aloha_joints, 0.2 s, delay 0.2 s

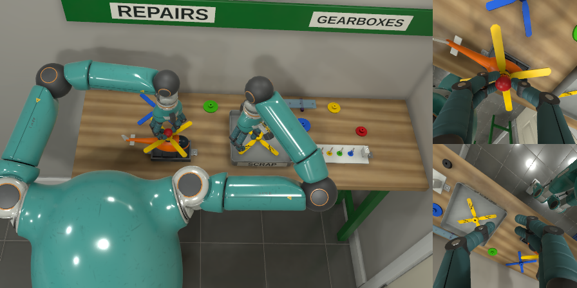R joints 135 132 -66 132 126 -113 -86, 263 -402 194, 0 0 -100, -54 84 0, 34, tips 0 -26 146, 12 25 147, -12 25 147. L joints 143 16 -75 86 -70 91 33, 352 -175 122, 0 0 -100, 38 -93 0, 17, tips 0 17 144, 12 -16 146, -12 -18 146. Torso joints 324. Base. Camera -440 -170 1342, 51 -10 -85, -9 -99 7
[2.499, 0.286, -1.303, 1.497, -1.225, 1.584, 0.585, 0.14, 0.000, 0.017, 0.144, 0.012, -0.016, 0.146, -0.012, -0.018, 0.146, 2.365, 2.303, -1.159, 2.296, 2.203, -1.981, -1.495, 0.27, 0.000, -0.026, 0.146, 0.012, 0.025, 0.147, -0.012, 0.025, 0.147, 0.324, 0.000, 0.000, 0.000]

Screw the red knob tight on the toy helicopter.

[2.436, 0.260, -1.221, 1.497, -1.302, 1.658, -0.272, 0.02, 0.000, -0.002, 0.136, 0.012, -0.002, 0.140, -0.012, -0.001, 0.139, 2.365, 2.303, -1.159, 2.296, 2.203, -1.981, -1.495, 0.27, 0.000, -0.027, 0.146, 0.012, 0.025, 0.147, -0.012, 0.026, 0.147, 0.324, 0.000, 0.000, 0.000]
